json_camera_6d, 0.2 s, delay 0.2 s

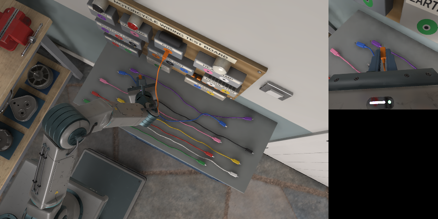R -96 -121 1302, -15 -63 77, 98 -20 3, 11. Base. Camera 1335, 0 -16 -99
{"arm": {"position": [-0.096, -0.121, 1.302], "rotation": [-0.135, -0.755, -0.642, 0.980, -0.199, 0.027], "gripper": 0.011}, "base": [0.000, 0.000, 0.000]}

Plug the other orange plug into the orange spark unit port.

{"arm": {"position": [-0.131, -0.055, 1.231], "rotation": [0.000, -0.747, -0.665, 1.000, -0.004, 0.005], "gripper": 0.000}, "base": [0.000, 0.000, 0.000]}
